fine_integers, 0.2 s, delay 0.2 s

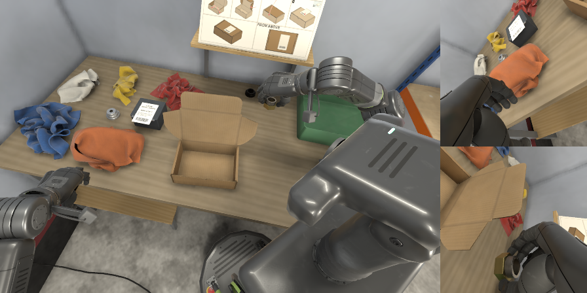R 439 -242 274, 28 -29 -91, 79 61 5, 34, tips 14 19 125, 21 71 126, 4 66 125, -13 61 122, -27 63 109. L 499 381 173, 18 19 -96, -82 57 -4, 56, tips 15 -11 124, 21 -82 125, 4 -82 125, -12 -83 121, -28 -85 109. Base. Camera 135 191 734, 44 -35 -83, -55 -83 6
43901,-24191,27445,12287,24475,-1930,3424,1438,1886,12453,2147,7066,12573,352,6552,12512,-1287,6144,12160,-2712,6325,10935,49936,38101,17279,-13455,25563,1305,5559,1495,-1147,12409,2111,-8197,12505,409,-8215,12530,-1230,-8302,12145,-2764,-8465,10935,0,0,0

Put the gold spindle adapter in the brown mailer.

40701,-15122,30409,11608,24868,-1746,1933,1631,3512,12150,2061,5782,12232,381,6353,12421,-1289,6139,12162,-2720,6319,10937,49934,38115,17266,-13449,25552,1285,5591,1512,-1175,12412,2122,-8130,12502,411,-8149,12533,-1234,-8315,12144,-2774,-8466,10934,-5,3,-1
